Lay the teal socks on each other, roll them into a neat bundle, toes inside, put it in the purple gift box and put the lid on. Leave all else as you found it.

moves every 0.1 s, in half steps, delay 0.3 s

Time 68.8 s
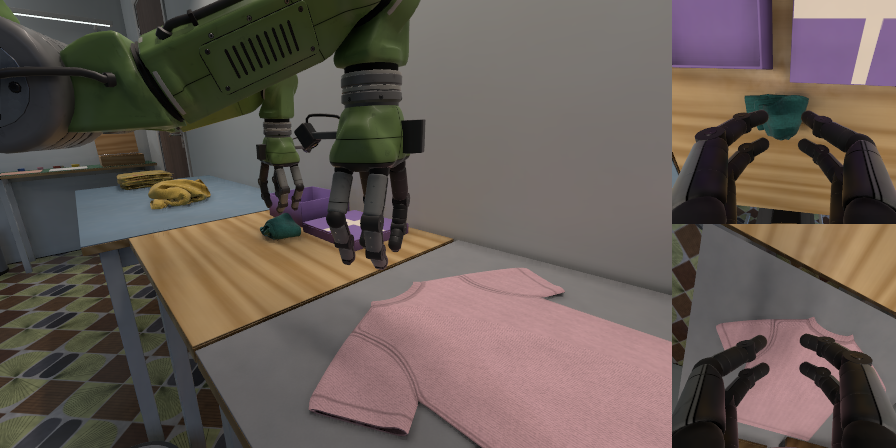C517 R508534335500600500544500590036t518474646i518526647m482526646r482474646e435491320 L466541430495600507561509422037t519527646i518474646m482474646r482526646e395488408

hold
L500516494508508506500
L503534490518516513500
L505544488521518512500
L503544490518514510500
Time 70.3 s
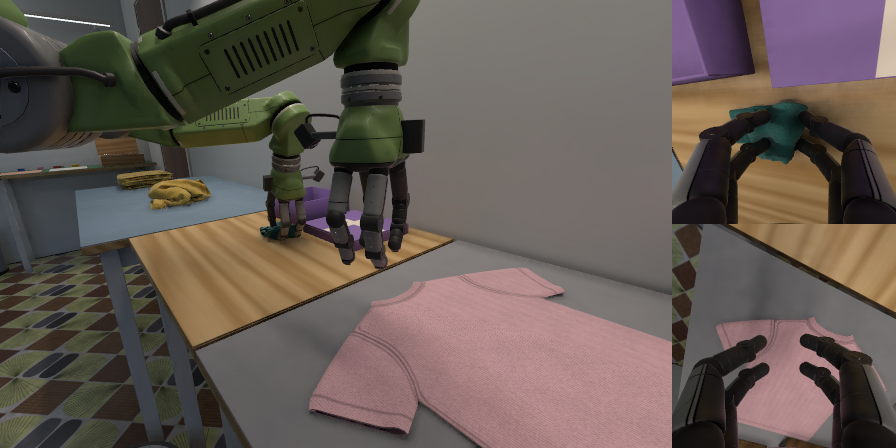C517 R508534335500600500544500590036t518474646i518526647m482526646r482474646e435491320 L467556429486596524548528417028t519522646i518478646m482477647r482522647e399490404

Lt500495500i500505500m500506500r500495500
L495500506497500497500t500494500i500505500m500506500r500494500
L491486511485496493500t500494500i500506500m500507500r500494500
L486472514475492486500t500498499i500503499m500504499r500497499
L482466519469490481500t500485493i500521490m500523490r500478490
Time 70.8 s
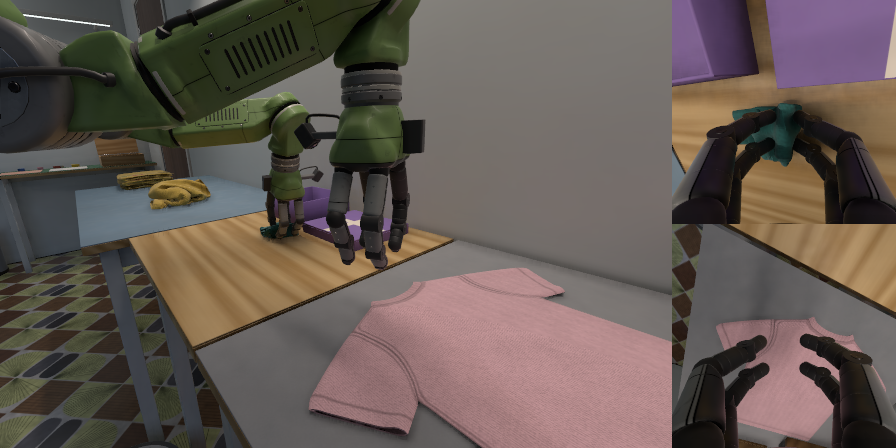C517 R508534335500600500544500590036t518474646i518526647m482526646r482474646e435491320 L466556430486596524548528417016t519516647i518484647m482482647r482517647e399490404

L481468523470490480500t500475486i500535479m500537478r500463478
L479474524470490480500t500474486i500536478m500537477r500463477
L475482526470490480500t500478489i500530483m500531482r500468482
L474492528470490480500t500480489i500528484m500529483r500470483
L473500529471490478500t500481490i500526485m500528484r500472484
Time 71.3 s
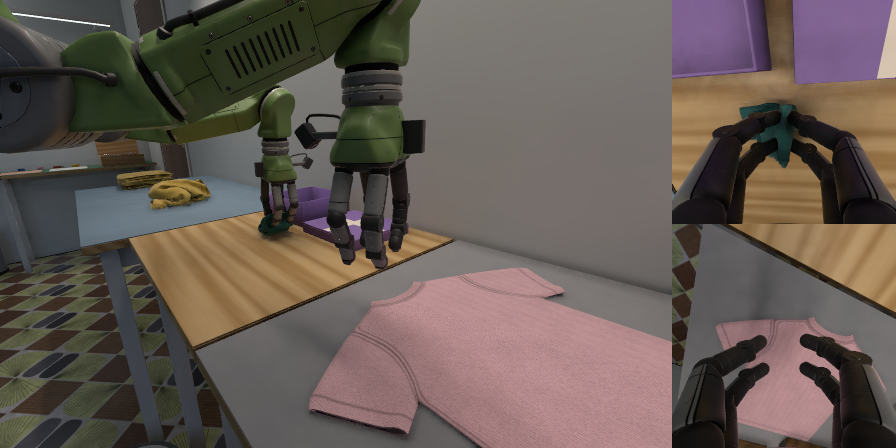C517 R508534335500600500544500590036t518474646i518526647m482526646r482474646e435491320 L464550433498600503555504417004t519510646i518490645m482489646r482511646e391492409

L471510531471490478500t500482491i500524487m500526486r500473486
L473518529474490481500t500483491i500523488m500524487r500474486
L475522526482488484500t500483492i500522489m500523488r500475487
L479528522486488488500t500484492r500476487
L480526517491490492500t500485493i500520490m500521489r500477488
